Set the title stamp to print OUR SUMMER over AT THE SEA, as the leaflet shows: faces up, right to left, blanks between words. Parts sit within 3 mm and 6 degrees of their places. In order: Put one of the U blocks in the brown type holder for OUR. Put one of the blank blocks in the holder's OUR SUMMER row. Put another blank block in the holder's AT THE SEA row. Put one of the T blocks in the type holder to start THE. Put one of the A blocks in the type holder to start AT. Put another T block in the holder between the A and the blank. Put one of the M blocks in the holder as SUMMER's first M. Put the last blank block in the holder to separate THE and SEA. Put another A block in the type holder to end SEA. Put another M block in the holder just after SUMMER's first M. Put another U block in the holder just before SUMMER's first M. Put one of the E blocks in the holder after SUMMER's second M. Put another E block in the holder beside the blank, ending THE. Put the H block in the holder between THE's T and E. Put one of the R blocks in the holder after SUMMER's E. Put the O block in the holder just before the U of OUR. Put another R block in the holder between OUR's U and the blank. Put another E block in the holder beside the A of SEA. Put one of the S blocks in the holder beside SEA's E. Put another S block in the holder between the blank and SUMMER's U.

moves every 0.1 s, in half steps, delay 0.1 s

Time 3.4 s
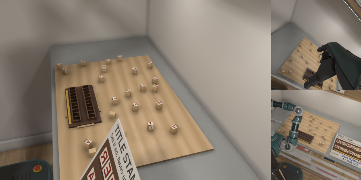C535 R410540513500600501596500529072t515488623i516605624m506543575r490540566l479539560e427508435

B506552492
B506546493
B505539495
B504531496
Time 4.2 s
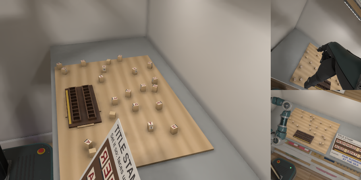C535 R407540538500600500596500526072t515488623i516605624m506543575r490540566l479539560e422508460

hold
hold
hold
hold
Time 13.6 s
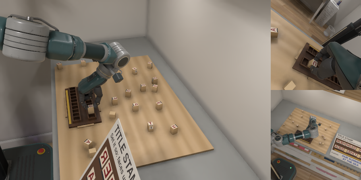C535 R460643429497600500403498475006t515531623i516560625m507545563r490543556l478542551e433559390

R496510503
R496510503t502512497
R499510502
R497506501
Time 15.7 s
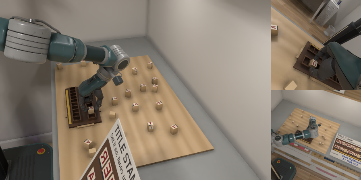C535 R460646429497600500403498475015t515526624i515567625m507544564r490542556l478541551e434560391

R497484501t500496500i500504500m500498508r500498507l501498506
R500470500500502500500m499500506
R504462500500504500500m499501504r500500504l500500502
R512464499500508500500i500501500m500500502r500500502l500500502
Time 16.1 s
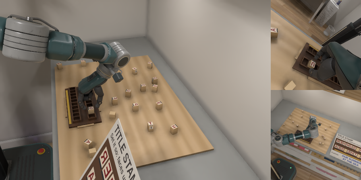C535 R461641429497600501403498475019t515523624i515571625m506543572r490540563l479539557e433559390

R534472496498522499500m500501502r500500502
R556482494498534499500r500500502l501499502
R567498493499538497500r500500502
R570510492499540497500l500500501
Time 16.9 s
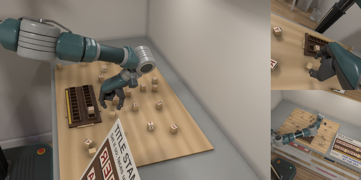C535 R481641426499600500401499515021t515522624i515572625m506544574r490541566l478539559e438563398

hold
hold
R496510500500498500500
R496522500500496500500t500502500i500497500
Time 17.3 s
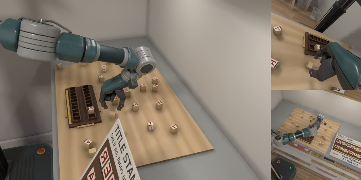C535 R481641426500600500401500515021t515522624i515572625m506544574r490541566l478539559e438563398

R496526500t500504500i500495500
R496524500499498497500
R496518500t500503500i500495500
R497508501t500503500i500495500
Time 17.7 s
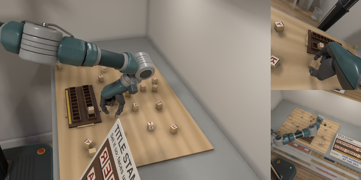C535 R481647425500600500401500513014t515526624i515567625m506544574r490541566l478539560e438566399

Ri500495500
Rt499503500i500495500
R497496501t499503500i500494500
R497490501t499500500i500498499
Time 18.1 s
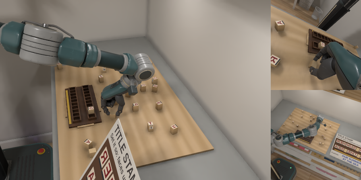C535 R481648425501600500401501513011t515528624i515563626m506544574r490541566l478539560e438566399

R497478501t501505499i501494498m500500499r500500499l500500499
R496466503t502512497i502489496m500500497r500500497l501500497
R490454506500496500500t502515496i502487496
R477450513500490500500m500500497r500500497e492468489
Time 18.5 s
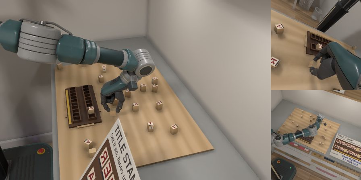C535 R481642425501600500401501512009t515528624i516561625m506544573r490541564l479539558e438564398

R452454526500480500500t502514496i502486496m500500497r500500497l501500498
R429466539499468502500m500500497l501500498
R416484546499462502500m500500497r500500497l500500498
R418498547500462500500t501514496m500500497r500500497l500500498
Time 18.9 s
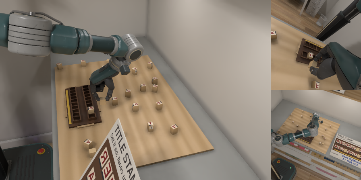C535 R469634432501600500400501494009t516529624i515561626m506544569r490540561l479539555e435557393

R436512538500470500500
R457520525501480503500m500500497r500501497l500501498
R477528513501490503500
R493528505
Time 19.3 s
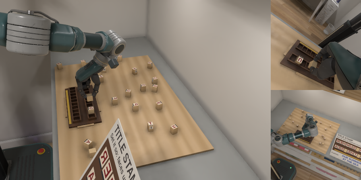C535 R457638439500600500404500474009t515529624i515561626m506544565r490541558l479540552e435557393

R497518501m500500497r499501499l500501499
R497506501
hold
Rm500501499r500501499l500501499
hold
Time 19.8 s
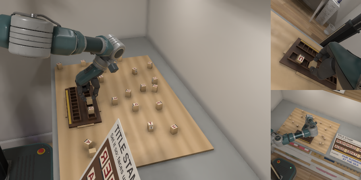C535 R457641439500600500404500474009t515529624i515561626m507545563r490542557l478541551e435558393

R498502499499502502500
R496504498
R496508498501500503500
R497510501
R497510501
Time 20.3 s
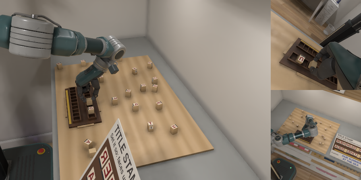C535 R457642438499600500403499474009t515529624i515561626m507545562r490543556l478542551e435559394

R497510501
R497510501
R499510502
R499510502
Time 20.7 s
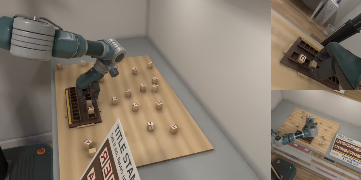C535 R457644438498600500403498474009t515529624i515561626m507545562r490543556l478542551e436560394

R496510503
hold
R497498501
hold
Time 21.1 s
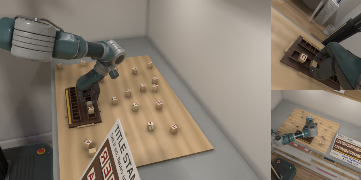C535 R457646438498600500403499474009t515529624i515561626m507545562r490543556l478542551e436561395

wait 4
Rt501511497i502489496
Rt501504499i501496499
Rt500499500i500501500
Rt500499500
Rt500498500i500502500
Rt500498500i499502500
Rt500496500i499504500
Rt500497500i499505500m500500502r500499501l500499501
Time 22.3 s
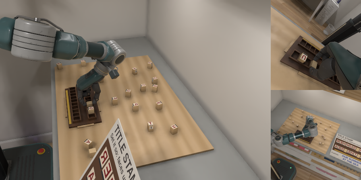C535 R457646438498600500403498474014t515526624i515564626m507545562r490543556l478542551e436561395

Rt500499500m500497504r500497503
Rt500501500m500500505r500498506l501498505
Rt500500501i501502499m500500505r500499504l501499503
R497486501t500498500i501503499m500500504r500500503l501499506
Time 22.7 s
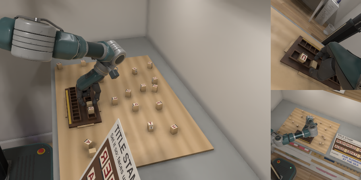C535 R457646438498600500403498474017t515524624i515569626m507544566r490540560l478540554e436561395

R497470501t500497500i500503500m500500502r500500502
R498462495m500499505r500500502l500499504
R501462485r500500502l500500502
R506464464498500499500m500500502r500500502
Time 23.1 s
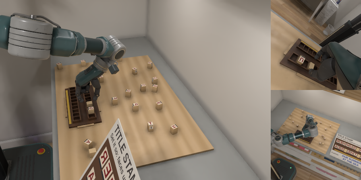C535 R457640437498600500403499474021t515522624i515572626m507544571r490540563l478539559e435559393

R509468441m499500502r500500502
R513476416500498500500r500500502
R516482398
R518490390498498499500e463498455
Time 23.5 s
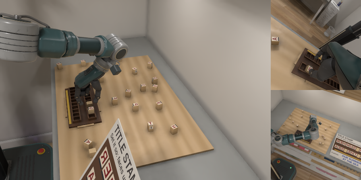C535 R460634423499600501404499473021t515522624i515572626m506543574r490540566l478539559e429556385

R519496388e469496465
R519498388498498499500
R518500390498498499500
R516510402499498497500
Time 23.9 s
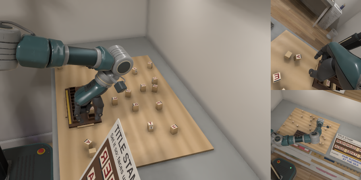C535 R464633398499600501404499472021t515522624i515572626m506543574r490540566l478539559e422556376

R513524421
R510534444498498499500
R506536464
R501522485
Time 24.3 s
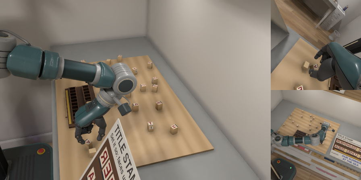C535 R467639381500600501404500471021t515522624i515572626m506543574r490540566l478539559e419559374

R497506496
hold
hold
R499510502498498499500
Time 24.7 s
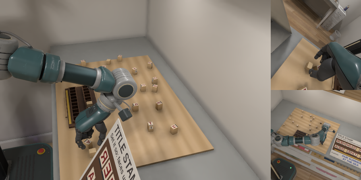C535 R467641380500600500404500471021t515522624i515572626m506543574r490540566l478539559e420560374

R499524502498496499500t500502500i500496500
R496528503500496500500t500505500i500494500
R497526501i500494500
R497518501t500504500i500493499
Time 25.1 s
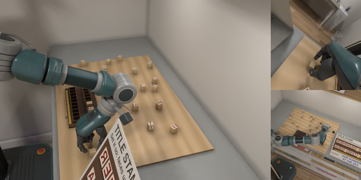C535 R468646380500600500405500469016t515525624i515568626m506543574r490540566l478539559e421561375

R496508503t500504500i500493500
hold
Rt500504500i501495500
R497496501t500503499i501496498
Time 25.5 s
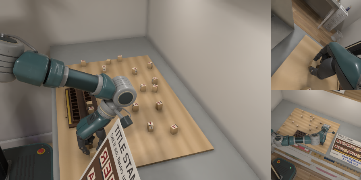C535 R468648380500600500405500469010t515528625i515562626m506543574r490540566l478539559e421563375

R497490501t500508498i501491497m500500498r500501498l501500498
R497478501t501514496i502487495m501500497r500500497
R496466503i502487496l501500497e495482497
R494454508t501515496i502487496m500500497r500500497
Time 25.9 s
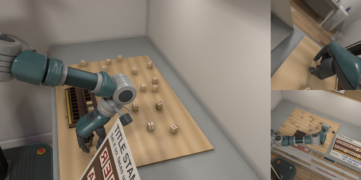C535 R467644380500600500405500469008t515529624i516561625m507543572r490540564l479539557e420560374

R491448516m500500497r500500497l500500498
R484450534m500500497r500500497l500500498
R475456555500502500500t502514496m500500497r500500497l500500498
R464466576
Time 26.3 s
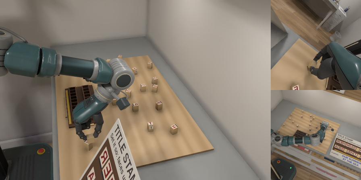C535 R464633387500600500405500470008t515529624i516561625m507544568r490540560l479540555e418557372

R455476592500502500500i502486495m500500497r500501497l500501498
R454488598500502500500
R454496598500504500500m500500497l500501498e517492516
R454500598
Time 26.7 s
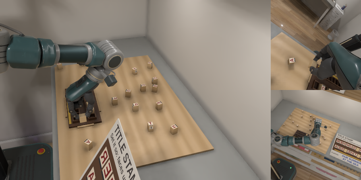C535 R456630405501600499404501471008t515529624i515561625m507544566r490541558l479540553e418556372

R455502596502504501500m500501498r500501499l500501499
R458512586
R464520571
R475528550m500501499r499501499l500500499
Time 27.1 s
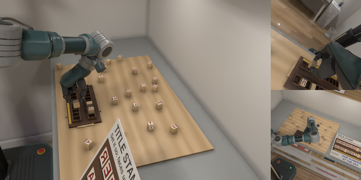C535 R448632424501600499404500473009t516529624i515561625m507545564r490542557l478541552e423555377

R485530533
R491532516
R495530504
R497520501
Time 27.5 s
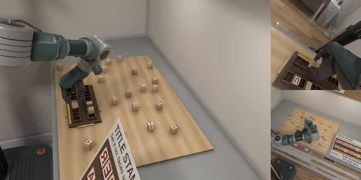C535 R445639430500600499404500473009t516529624i515561625m507546563r490542556l478541551e427558381

hold
hold
hold
R497500501501502498500
R496502500501504498500
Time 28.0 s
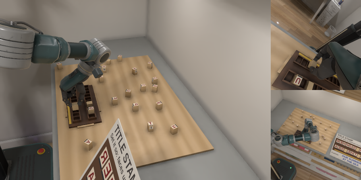C535 R445641430500600500404500473009t516529624i515561625m507546563r490542556l478541551e427559382

R496506500
R497508501e503498504
R497510501
R496510503
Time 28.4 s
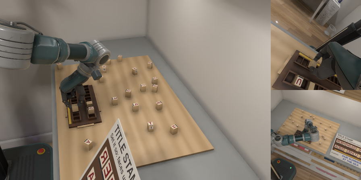C535 R445642430501600500403501474009t516529624i515561625m507546563r490542556l478541551e427559381

R497510501
R497510501
R497510501
R499510502
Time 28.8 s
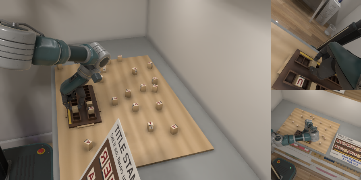C535 R445645430501600500403501474009t516529624i515561625m507546563r490542556l478541551e427559382

R499510502
hold
R497498501
hold
hold
